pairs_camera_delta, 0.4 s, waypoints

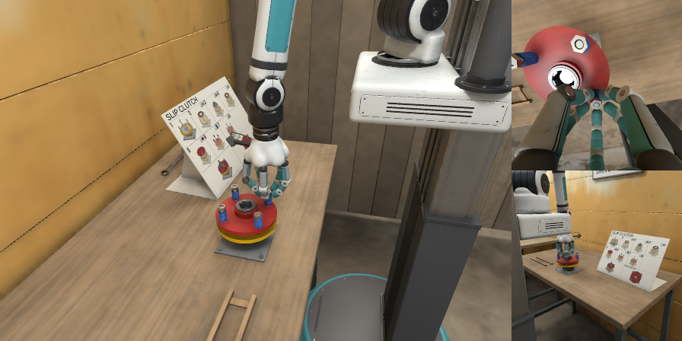R 30 49 820, 4 86 51, 99 -10 7, 24, tips 0 -20 146, 19 -6 147, 11 16 147, -11 16 147, -19 -6 147. Base. Camera 591, -4 -86 -51

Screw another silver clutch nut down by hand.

position x=+0 y=+0 z=+0 rotation rx=+0.0 ry=+0.1 rz=+0.1 grip=-22 thumb thumb_x=+0 thumb_y=+6 thumb_z=+0 index index_x=-6 index_y=+3 index_z=+0 middle middle_x=-3 middle_y=-4 middle_z=+0 ring ring_x=+4 ring_y=-6 ring_z=+0 little little_x=+6 little_y=+3 little_z=+0 | base forward=+0 left=+0 turn_left=+0.0
